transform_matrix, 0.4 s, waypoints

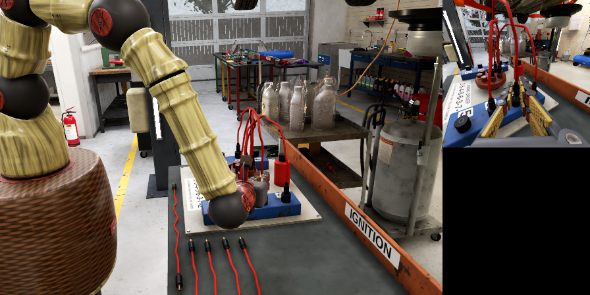R 616 26 141, 38 90 -22, 92 -38 4, 14. Base. Camera 479 -814 548, 3 94 -34, 100 -5 -4
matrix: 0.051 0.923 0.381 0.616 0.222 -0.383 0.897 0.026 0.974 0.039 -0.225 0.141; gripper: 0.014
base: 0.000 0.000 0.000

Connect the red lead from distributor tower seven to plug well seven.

matrix: 0.061 0.911 0.409 0.624 0.170 -0.413 0.895 0.048 0.983 0.015 -0.180 0.129; gripper: 0.000
